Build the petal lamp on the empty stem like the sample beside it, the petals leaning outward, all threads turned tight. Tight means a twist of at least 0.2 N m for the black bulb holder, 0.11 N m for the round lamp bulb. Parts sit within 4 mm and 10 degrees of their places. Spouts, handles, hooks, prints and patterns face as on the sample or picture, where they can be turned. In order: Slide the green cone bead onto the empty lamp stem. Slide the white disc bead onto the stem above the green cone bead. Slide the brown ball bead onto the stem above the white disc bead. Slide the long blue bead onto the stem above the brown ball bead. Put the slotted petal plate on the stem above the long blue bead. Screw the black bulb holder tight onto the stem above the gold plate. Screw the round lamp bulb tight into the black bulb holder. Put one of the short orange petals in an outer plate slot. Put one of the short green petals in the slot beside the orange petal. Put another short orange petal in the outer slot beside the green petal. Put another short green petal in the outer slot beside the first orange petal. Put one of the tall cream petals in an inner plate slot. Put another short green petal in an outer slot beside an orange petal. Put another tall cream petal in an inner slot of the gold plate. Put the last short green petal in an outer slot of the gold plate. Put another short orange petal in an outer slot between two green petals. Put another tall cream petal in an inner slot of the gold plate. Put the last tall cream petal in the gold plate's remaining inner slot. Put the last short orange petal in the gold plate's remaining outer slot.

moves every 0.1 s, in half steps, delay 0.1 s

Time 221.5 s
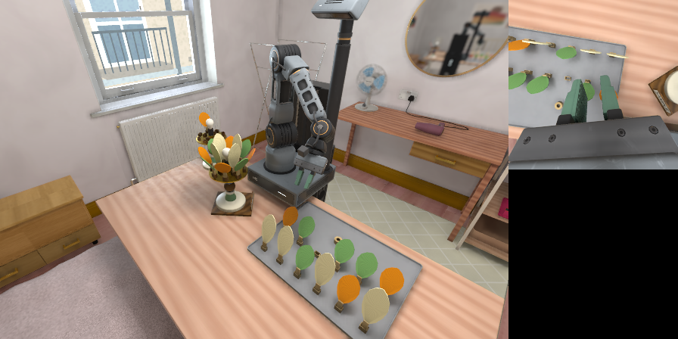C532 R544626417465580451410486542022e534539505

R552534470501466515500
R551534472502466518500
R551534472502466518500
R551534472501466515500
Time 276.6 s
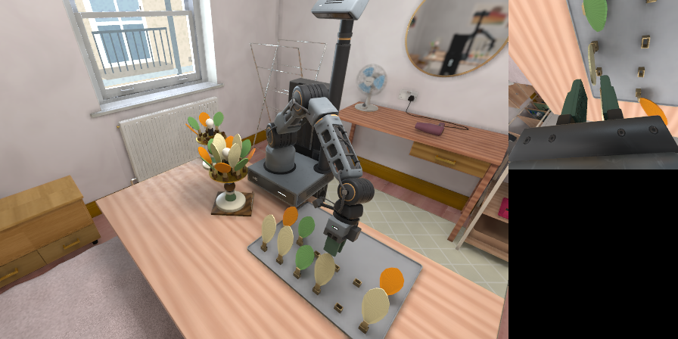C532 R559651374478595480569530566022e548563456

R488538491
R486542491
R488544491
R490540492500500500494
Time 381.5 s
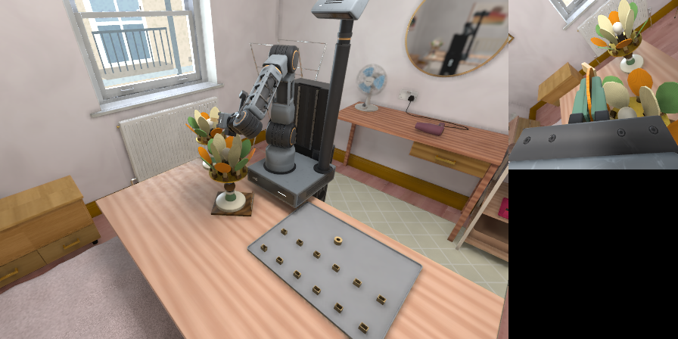C532 R470588481452528583585540535002e531539507

R484494554476526512500
R486494555478526513500
R488496555478528513500
R490496554478528513500
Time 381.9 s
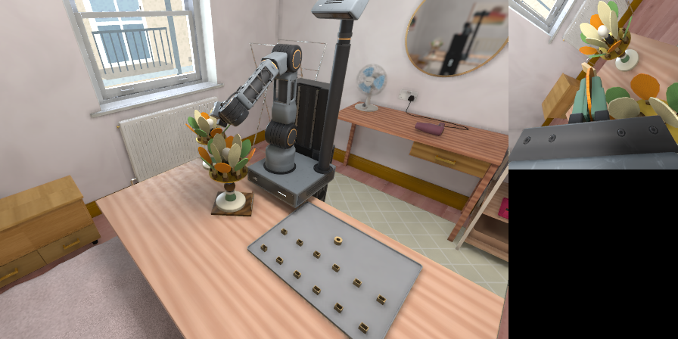C532 R467587493467539586585552509002e534539512

R492496555478528513500
R494498555478528513500
R496500556478528513500
R496502556478526513500
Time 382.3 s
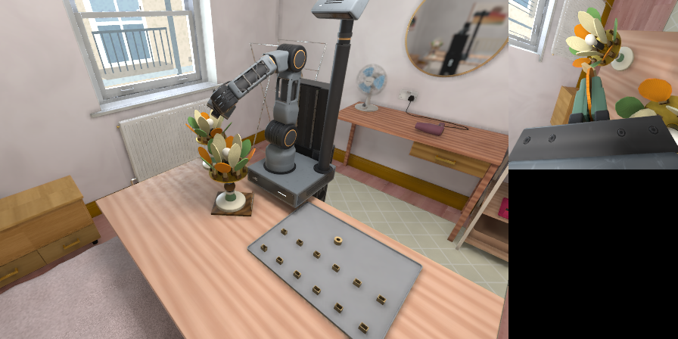C532 R465586506481551584578559482002e539540515

R499502555479526516500
R500502556480528514500
R502504556478528513500
R502506556478528513500
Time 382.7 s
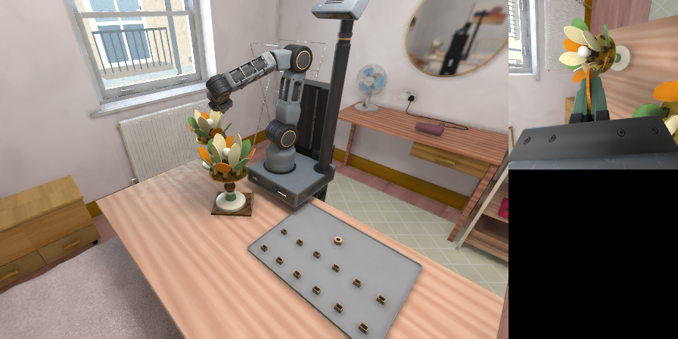C532 R465587518491563577565562456002e545541515

R503506555480528514500
R501504554480528514500
R501506554478528513500
R501506554478528513500
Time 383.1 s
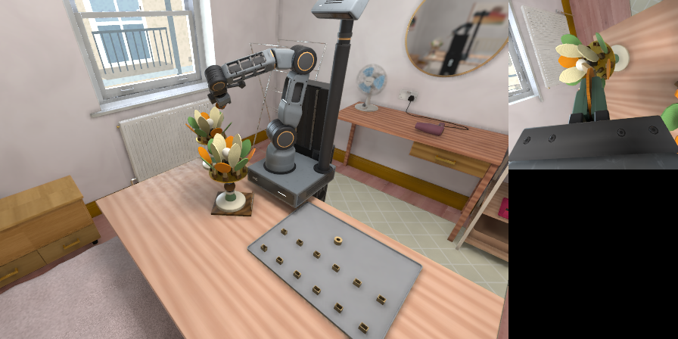C532 R466589530500575566547558434002e548541512

R502506552480528514500
R503506550480528514500
R501508549480528514500
R501508549480528514500
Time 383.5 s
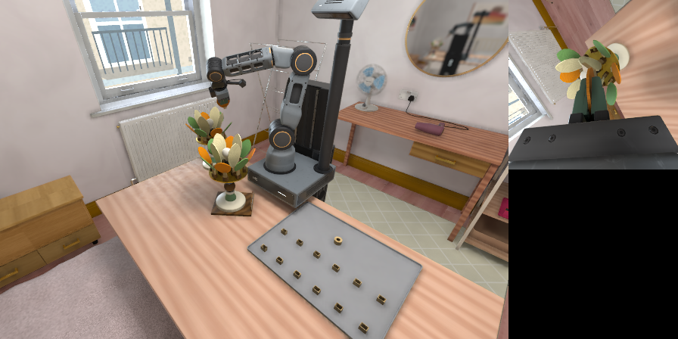C532 R466590542505585553525550417002e548541508

R499508549480528514500
R500510547478528513500
R500510547478528513500
R500510545480528514500
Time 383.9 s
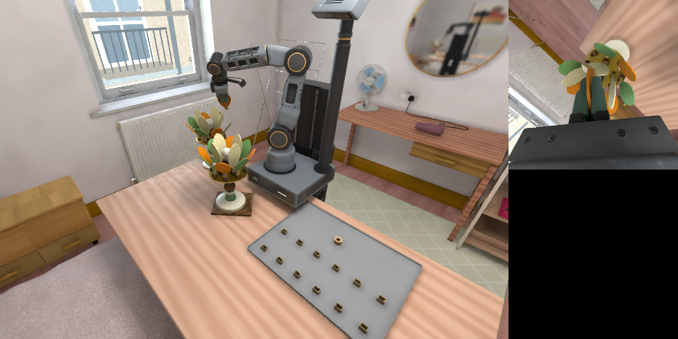C532 R466592553505593537501536407002e543540505

R498510544480528514500
R497512542480528514500
R497514542480528514500
R499512538480526514500
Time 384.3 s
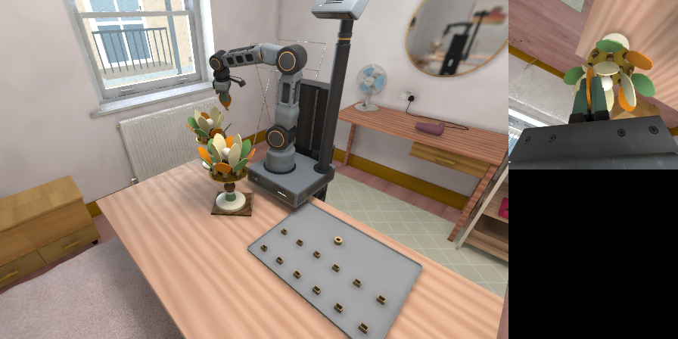C532 R466595562501598521478520405002e536539506

R500506523488516508500
R500502506
hold
hold
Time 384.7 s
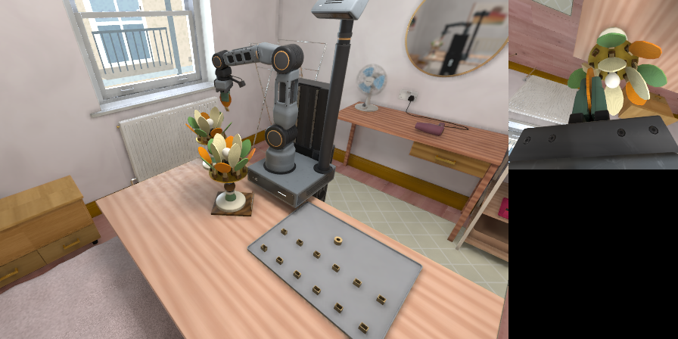C532 R466596565499599516470514406002e534539508

R498506516492512505500
R497514531481524512500
R496520535477528515500
R497520531479528516500
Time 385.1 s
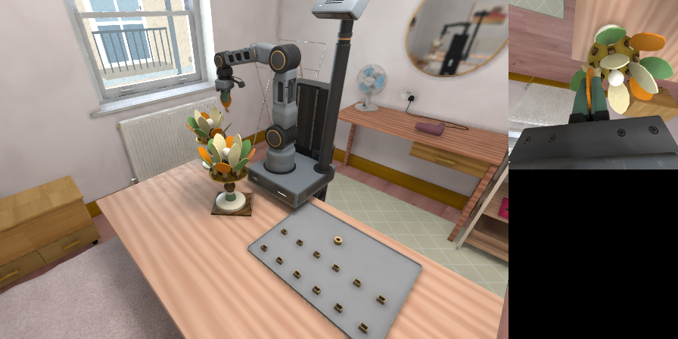C532 R465598570493600505457501410002e530539511

R497520526480528514500
R495524524480528514500
R493528519479528516500
R494532511479528516500
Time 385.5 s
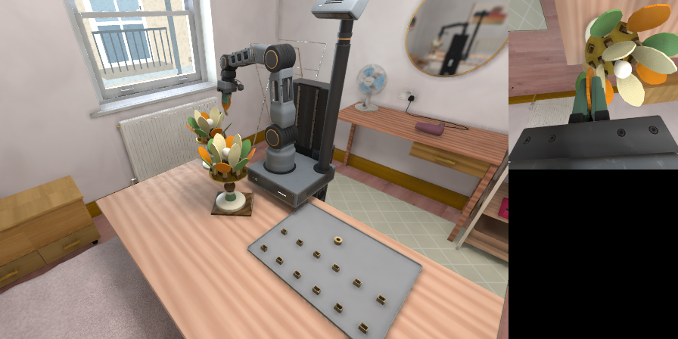C532 R464604575481598491440482422002e527540516

R493536506479528516500
R493538502479528516500
R495538502481528516500
R495538502481528516500
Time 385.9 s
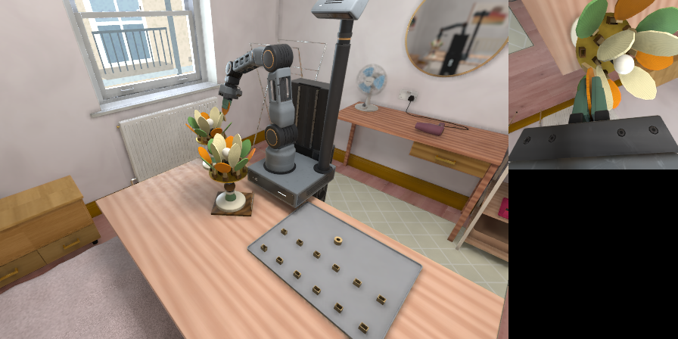C532 R463612577467593482428463441002e525540519

R493540502479528516500
R493540502480526514500
R495538502486518510500
R497532501493510506500
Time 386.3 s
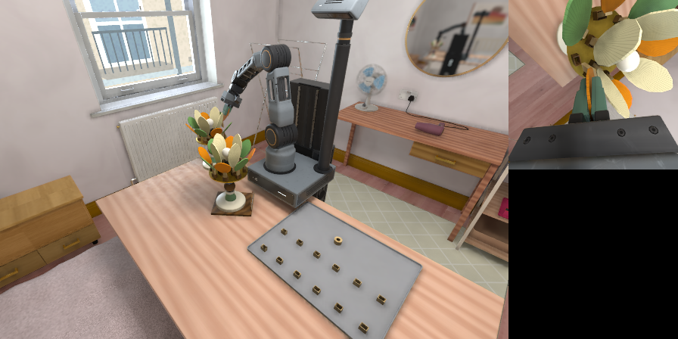C532 R461621577454586477424448461002e523541523

R500518500
hold
hold
hold
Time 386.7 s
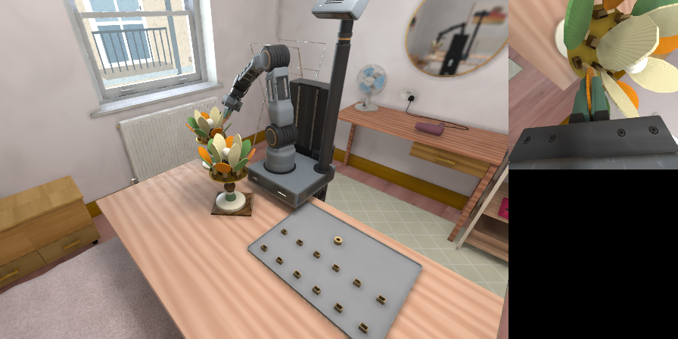C532 R461623577453585477424447462002e523541524

R500508500
R502518501499498502500
R502522501
R502520501
R500518500
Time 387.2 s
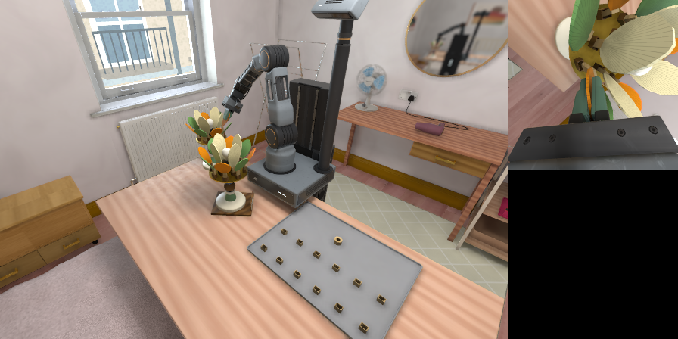C532 R462627577452584476425446462002e522542526

R500518500
R498518499
R498516499
hold
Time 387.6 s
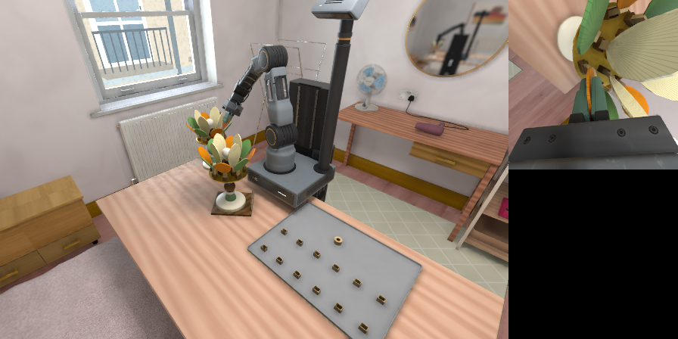C532 R462631577452585476424447462002e521542528

hold
R500502500
hold
R500502500500500500520
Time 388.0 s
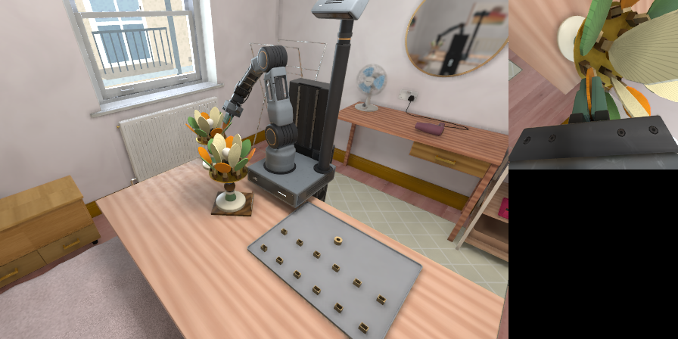C532 R462631577452584476425446462002e521542528

hold
hold
hold
hold
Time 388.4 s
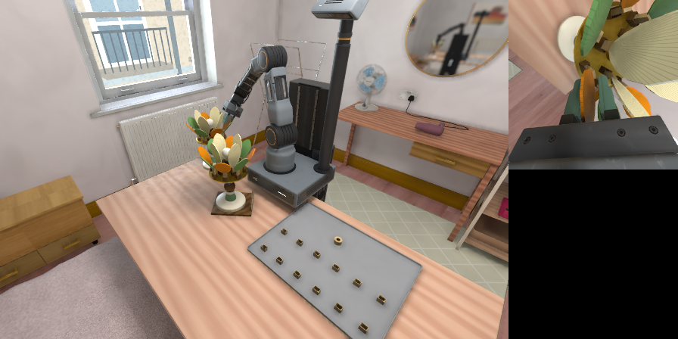C532 R462631577452585476425447462022e521542528

hold
R500496500
R507484503
R518468509
R529448515
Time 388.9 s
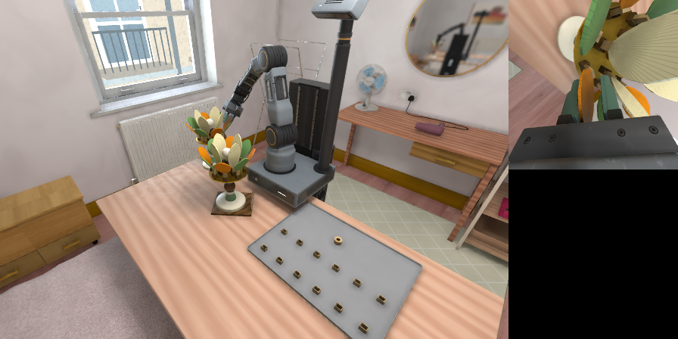C532 R463629578452585476425447462022e522542526

R537434520
R541426522
R541426522498500499540
R541426522498500499540
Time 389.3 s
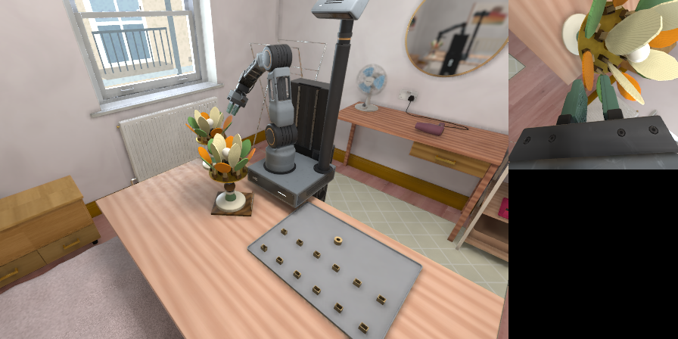C532 R471614582452585476425447462022e527540521

R540430519500500500540
R531446514500500500540
R520464510500500500540
R508482507500500500540
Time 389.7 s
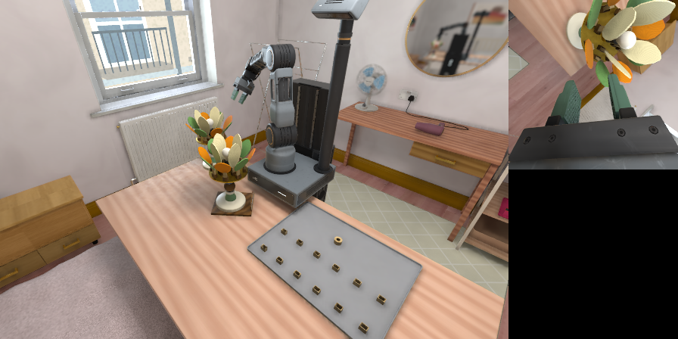C532 R479601586452585476424447462050e529540519

R501496503500500500540
hold
hold
hold
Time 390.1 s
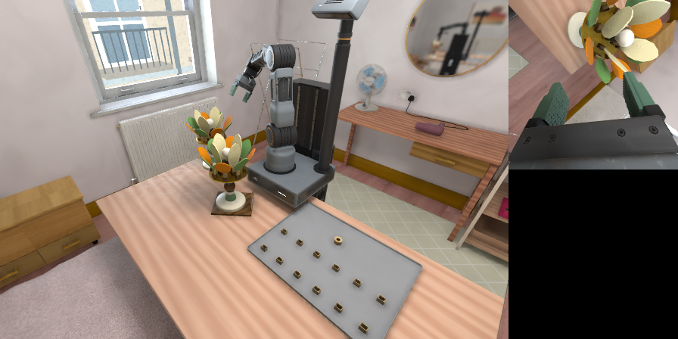C532 R479600586452585476424447462086e529540519

hold
hold
hold
hold
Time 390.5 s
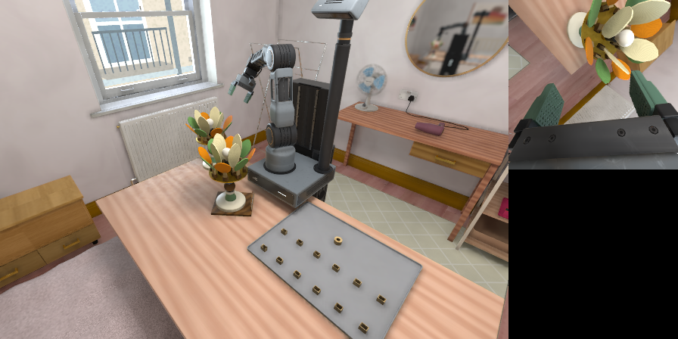C532 R479600586452585476424447462094e529540519

hold
hold
hold
hold
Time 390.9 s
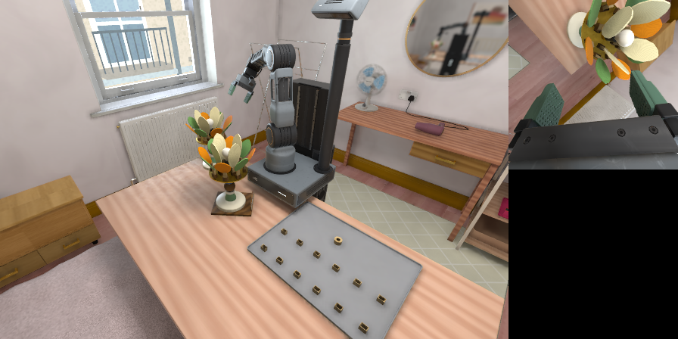C532 R479600586452585476424447462094e529540519

hold
hold
hold
hold
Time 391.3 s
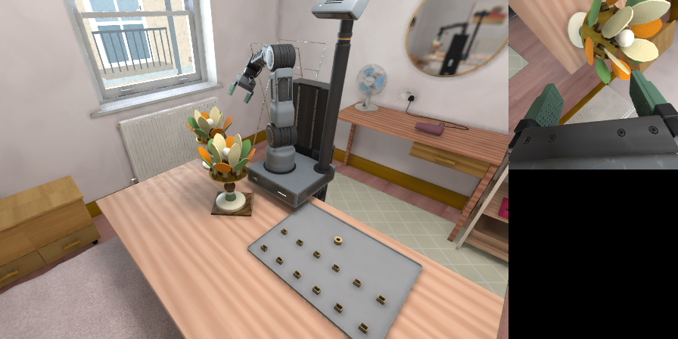C532 R479600586452585476424447462094e529540519

done
